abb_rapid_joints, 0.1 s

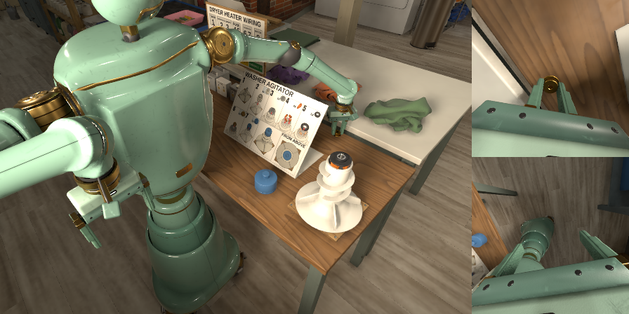R joints 112 64 -90 138 -112 117 -145, 310 -242 369, 0 0 -100, 0 -100 0, 110. L joints 29 73 -59 44 122 -64 -65, 290 703 31, 1 -1 -100, -69 -72 -1, 27. Torso joints 378. Base. Camera 723 -303 850, -54 49 -68, 70 71 -5
T_ROB_R: MoveAbsJ [112.0,64.5,-89.5,138.3,-112.4,116.7,-144.6], vmax, fine, tool0;
T_ROB_R: g_MoveTo 110.0;
T_ROB_L: MoveAbsJ [29.5,72.6,-59.0,43.8,122.3,-64.5,-65.1], vmax, fine, tool0;
T_ROB_L: g_MoveTo 26.6;
Set_torso [377.5];
Set_base [0.0,0.0,0.0];

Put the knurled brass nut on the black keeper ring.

T_ROB_R: MoveAbsJ [111.9,64.5,-89.6,138.2,-112.5,116.6,-144.6], vmax, fine, tool0;
T_ROB_L: MoveAbsJ [32.9,79.4,-62.2,55.2,121.8,-66.4,-48.4], vmax, fine, tool0;
T_ROB_L: g_MoveTo 0.8;
Set_base [-0.1,0.1,0.0];
